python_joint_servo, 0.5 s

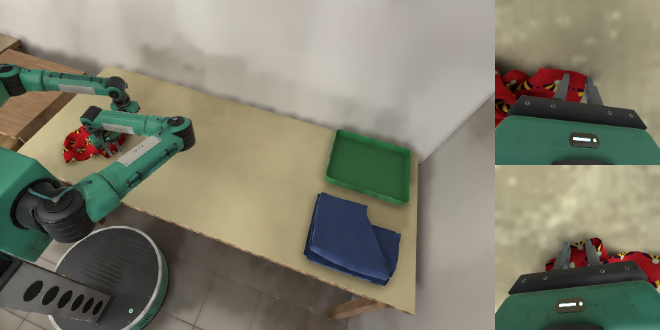R joints 81 16 -100 109 -103 82 36, 447 21 17, -1 0 -100, -85 53 0, 30. L joints 81 20 -96 84 82 -80 -100, 622 43 16, 0 -1 -100, 26 -97 1, 32. Torso joints 594. Base. Camera -29 -741 1006, 53 16 -84, 34 -94 4
right.servo_j([1.406, 0.287, -1.742, 1.905, -1.792, 1.423, 0.632])
right.gripper.move(0.030)
left.servo_j([1.414, 0.348, -1.675, 1.470, 1.438, -1.391, -1.740])
left.gripper.move(0.032)
torso.move(0.594)
base.move(0.000, 0.000, 0.000)

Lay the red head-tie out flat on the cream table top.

right.servo_j([1.401, 0.286, -1.746, 1.902, -1.798, 1.419, 0.631])
left.servo_j([1.410, 0.347, -1.676, 1.467, 1.433, -1.387, -1.740])
